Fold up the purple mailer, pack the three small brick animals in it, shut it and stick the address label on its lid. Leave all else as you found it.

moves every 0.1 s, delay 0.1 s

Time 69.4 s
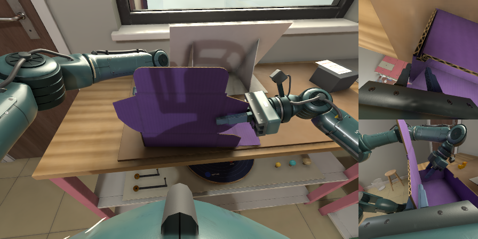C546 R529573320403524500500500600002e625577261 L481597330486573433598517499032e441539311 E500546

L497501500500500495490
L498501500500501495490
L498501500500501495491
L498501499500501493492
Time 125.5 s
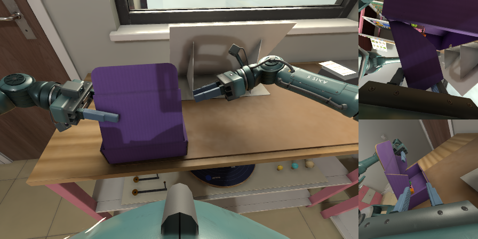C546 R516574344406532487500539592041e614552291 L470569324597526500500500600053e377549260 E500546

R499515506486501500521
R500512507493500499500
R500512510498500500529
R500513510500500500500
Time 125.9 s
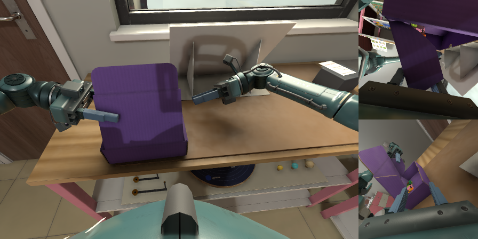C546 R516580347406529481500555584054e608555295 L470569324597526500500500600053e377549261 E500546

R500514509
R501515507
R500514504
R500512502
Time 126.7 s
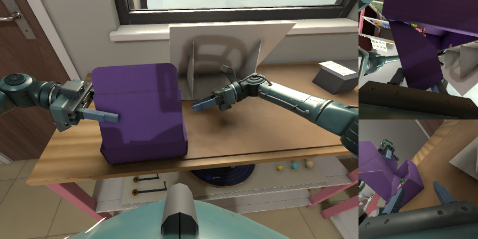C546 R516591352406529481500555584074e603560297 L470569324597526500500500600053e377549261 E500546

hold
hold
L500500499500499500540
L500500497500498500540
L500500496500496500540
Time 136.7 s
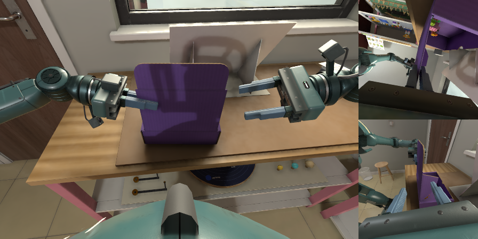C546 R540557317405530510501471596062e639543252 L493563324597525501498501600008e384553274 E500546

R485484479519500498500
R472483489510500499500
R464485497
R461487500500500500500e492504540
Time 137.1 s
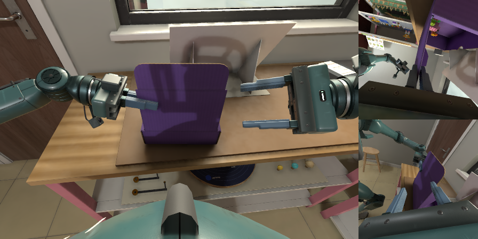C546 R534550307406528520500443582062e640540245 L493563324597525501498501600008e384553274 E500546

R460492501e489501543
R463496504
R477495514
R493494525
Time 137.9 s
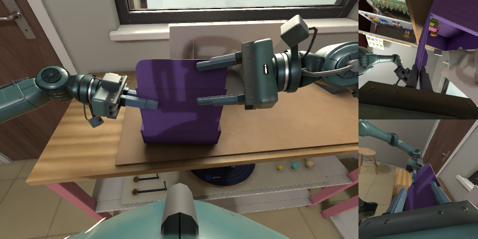C546 R514545318406528519499443582062e631543272 L493563325597525502498502600008e384553274 E500546

R502523523
R502529514499501500482
R501525504
R502520499
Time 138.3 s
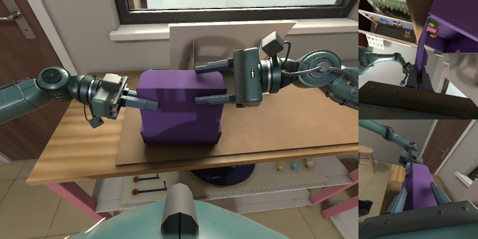C546 R514552326406527519500443582058e629549275 L493563325597525501498502600009e384553274 E500546

R502517500
R502512503500501498497
hold
hold
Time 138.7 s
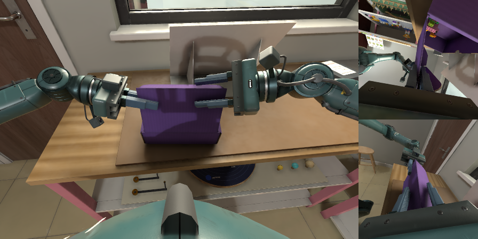C546 R515556325405526519500443582044e629550274 L493564325597525502498502600009e384554274 E500546

L500503498502503501510
L499502498502503501509
R501505502500501498500
hold
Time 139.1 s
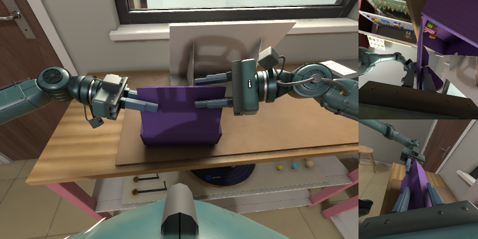C546 R515557326406527519501443582044e629551273 L493564324597525500499502600017e385554274 E500546

hold
R500500500500500500500 L500500500500500500500
hold
hold
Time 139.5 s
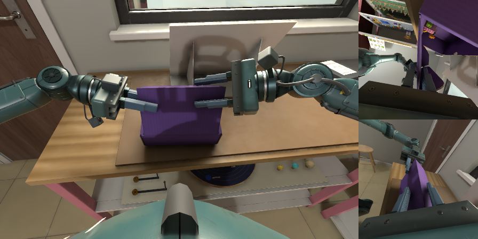C546 R515557326406527520500443582044e629550273 L493564324597526500500501600018e385553274 E500546

L500501500
hold
L500501500500500500513
L497505499500499500500
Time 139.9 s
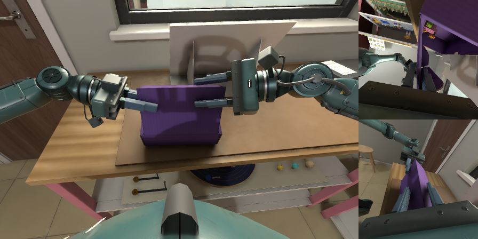C546 R515556325406527520500443582044e629550273 L493564324597526500500501600018e385554274 E500546

L493509499500498500533
L487512503
L482513506501499500519
L479509504
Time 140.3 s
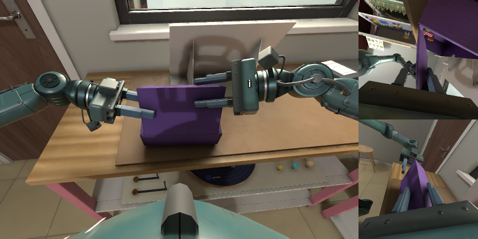C546 R515557325406527520500443582044e629550273 L491567324597526502498501600042e383554271 E500546

L476504502500500500500
L471499502
R500502501 L467497504
R500502505497500500500 L472496504
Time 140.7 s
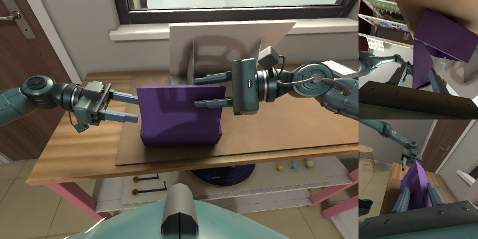C546 R515557325406527520500443582044e629550273 L479569326597526502498500600057e380554265 E500546

R500503509493500500500 L479497504
R500504513487499499500 L489499502
R501506516482498499500
R501507517479499499500 L500500500
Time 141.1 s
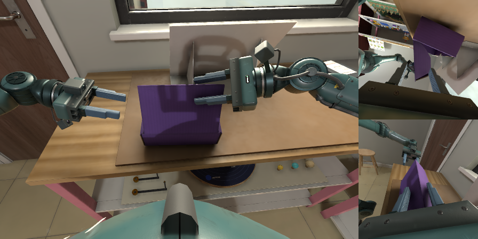C546 R515557329406529516500451587043e627551276 L470568327597526502498500600057e378553261 E500546

R501509517478499499500
R501511517478499500500
R500512516479500500500
R500511513483500499500
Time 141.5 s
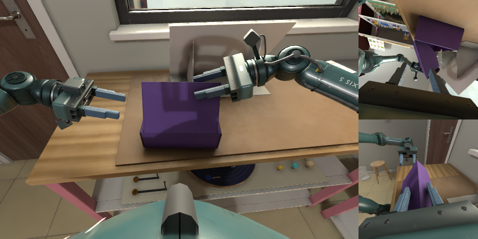C546 R515561337406533504498481598043e621552283 L469568327597526502498500600057e378553261 E500546

R499509509488500499500
R499506504493500500500
hold
R500501500
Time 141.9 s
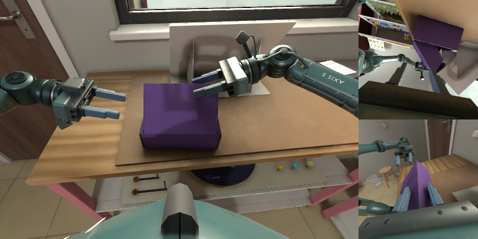C546 R515564341406534498498500600043e617553287 L469568327597526502498500600057e378553261 E500546

hold
R500501500500500499490
R500500501500502500490
R501500503500505500500
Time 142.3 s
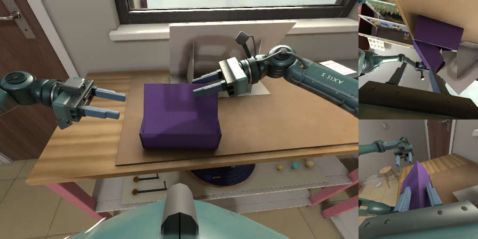C546 R515564341406534498498501600035e617553287 L469568327597526502498500600057e378553261 E500546

R501501503498504500500
R501503503494501500494
R500505503489500500500
R500506502486500500495
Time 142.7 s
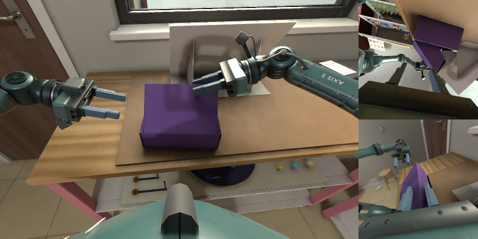C546 R515565343406534499502507600030e618553287 L470568327597526502498500600057e378553261 E500546

R500507501486500500500
R500507500489500500490
R500505499493500500500
R500503499497500499504
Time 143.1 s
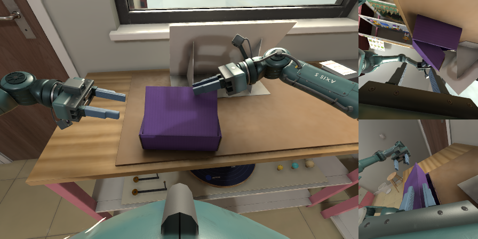C546 R515567343406533494502525597022e615553289 L470568327597526502498500600057e378553261 E500546

hold
hold
R500500500500500500500
hold
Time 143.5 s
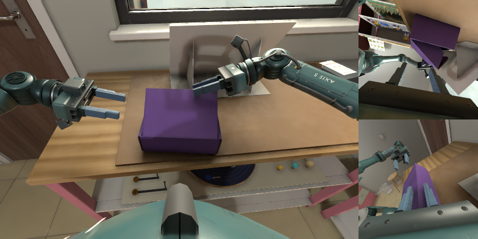C546 R515567343406533494503526596028e615553289 L470568327597526502498500600057e378553261 E500546

hold
hold
L502502497504503504540
L505504493510507509540
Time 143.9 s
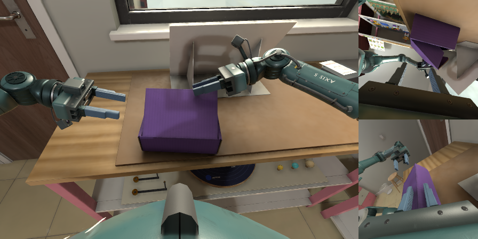C546 R515567344406533494503526596027e615553289 L470568327596527502498500600058e378553261 E500546

L507505488515511515538
L508506486519514519500
L509507486521515520500
L509508486521515521500
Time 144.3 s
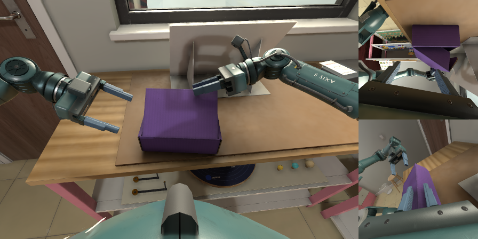C546 R515567343406533494503526596027e615553289 L473570322587549494519477596094e379551265 E500546

L508507486521515521500
L507506487521515520500
L508507489521515520500e509489518
L509507490521515521500
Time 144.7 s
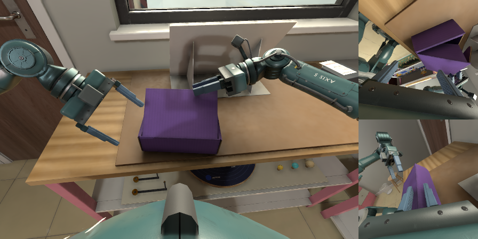C546 R515567343406533494503526596027e615553289 L477573316567575497549460577100e382548271 E500546

L514509491521515521500
L518512493521515520500
L522513496521515520500
L524513497521515521500
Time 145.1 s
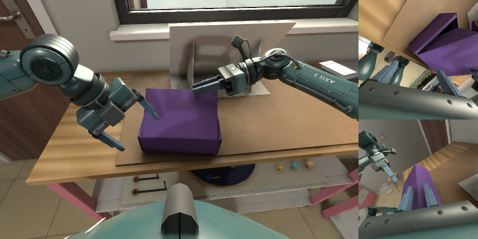C546 R515567343406533494503526596027e615553289 L484578312541590511577459549100e389544282 E500546

L525513497521515521500
L525512497521515520500
L525511498521515520500e554485533
L525511498520514520500
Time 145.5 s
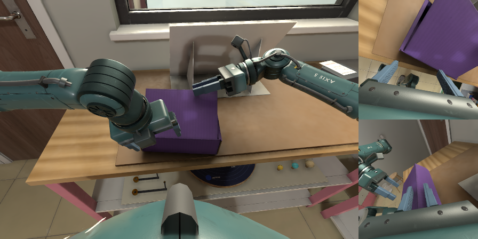C546 R515567343406533494503526596027e615553289 L495583311517593534595476518100e408540300 E500546

L524511499518513517500
L523511500515511514500
L518511503509506509500
L513512506504503504500
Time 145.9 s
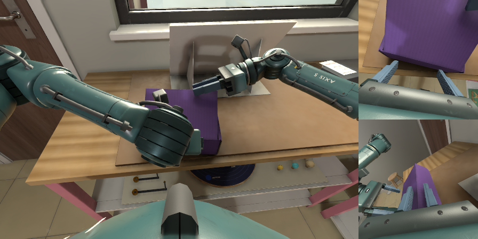C546 R515567343406533494503526596027e615553289 L505588310503584554600498497100e432535309 E500546

L509511509
L506507510
R500501502 L502503509
R500501503 L500501509
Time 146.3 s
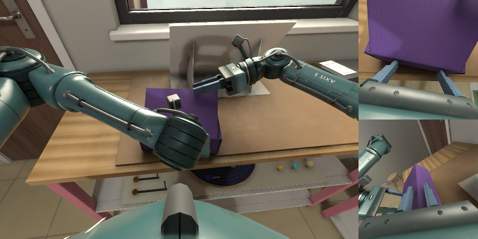C546 R515567344406533494503526597027e615553289 L509592313503583556600500494100e438537311 E500546

L500500507
hold
hold
R500504501499501500512
